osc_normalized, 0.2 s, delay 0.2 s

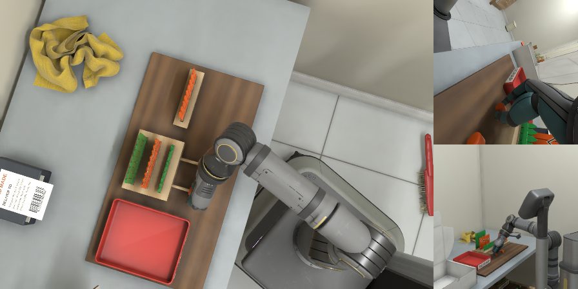R 381 118 38, 33 15 -93, -41 91 0, 6, tips 13 27 105, 13 53 106, 6 38 54. Camera 334 93 1268, 6 -7 -100, -76 -65 0

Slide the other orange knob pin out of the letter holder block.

[-0.014, -0.012, -0.001, 0.000, 0.000, 0.000, 1.00, 0.000, 0.000, 0.000, 0.000, 0.000, 0.000, 0.000, 0.000, 0.000]
